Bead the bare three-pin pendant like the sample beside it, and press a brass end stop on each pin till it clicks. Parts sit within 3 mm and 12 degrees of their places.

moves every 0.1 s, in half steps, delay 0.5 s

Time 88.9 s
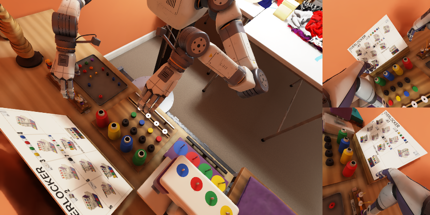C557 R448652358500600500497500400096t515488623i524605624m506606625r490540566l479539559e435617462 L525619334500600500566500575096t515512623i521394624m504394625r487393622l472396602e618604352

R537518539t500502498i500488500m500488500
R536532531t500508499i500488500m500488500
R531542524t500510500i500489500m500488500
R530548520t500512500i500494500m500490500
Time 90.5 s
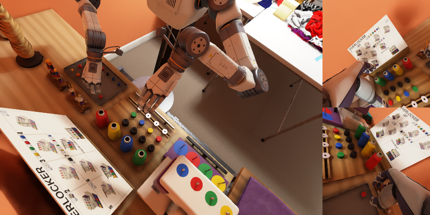C557 R467675374500600500497500400026t515524624i524566625m506566625r490541565l479539559e439631476 L525619334500600500566500575096t515512623i521394624m504394625r487393622l472396602e618604352

Rr500500501
hold
hold
R498516502
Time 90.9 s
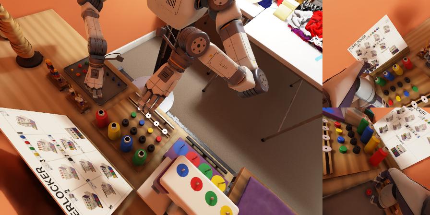C557 R468684374500600500497500400024t515527624i523566625m506566625r490540565l479539559e442634477 L525619334500600500566500575096t515512623i521394624m504394625r487393622l472396602e618604352

R498530502
R500538502
R500532500
R502524500
R500516498
hold
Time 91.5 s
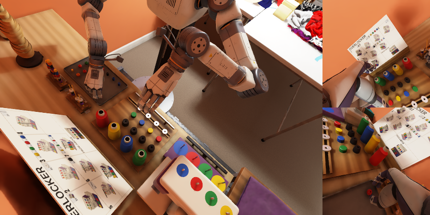C557 R468685374500600500497500400027t515525625i524567626m506568626r490540566l479539560e442635477 L525619334500600500566500575096t515512623i521394624m504394625r487393622l472396602e618604352

R500504500
hold
hold
Rt500506500i500493500m500495500
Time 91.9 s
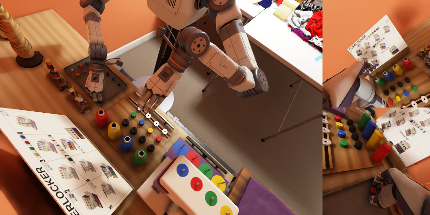C557 R467692374500600500497500400027t515525625i524567626m506568626r490540566l479539560e444637478 L525619334500600500566500575096t515512623i521394624m504394625r487393622l472396602e618604352

hold
Rt500506500i500492499m500494500
Rt500505500i500492499m500494500
Rt500505500m500494500
Rt500500499i500499500m500494500
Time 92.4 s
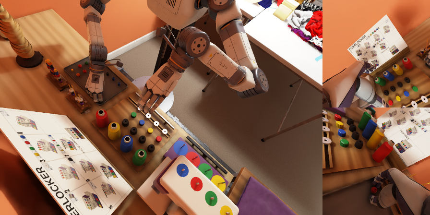C557 R468693374500600500497500400027t515526625i524567626m506567626r490540566l479539560e445637477 L525619334500600500566500575096t515512623i521394624m504394625r487393622l472396602e618604352

Rt500504499i499497499m500498499
Rt501509497i499495498m500498498r500500498l500500498
Rt501511497r500500497l501500497
Rr500500497
